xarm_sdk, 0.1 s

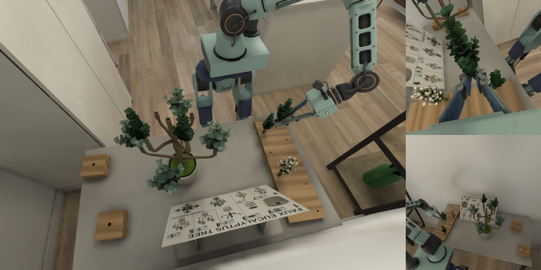R 391 112 213, -7 -78 -62, -100 9 0, 12. Base. Camera 756 -263 843, -51 8 -86, 21 98 -3
arm.set_servo_cartesian([391.4, 111.5, 212.6, 179.7, -51.6, -94.8])
arm.set_gripper_position(72)
base.move(0.0, 0.0, 0.0)

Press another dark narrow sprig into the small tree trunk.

arm.set_servo_cartesian([389.4, 71.4, 249.6, 180.2, -52.0, -96.4])
arm.set_gripper_position(0)
base.move(-0.2, 0.1, 0.0)
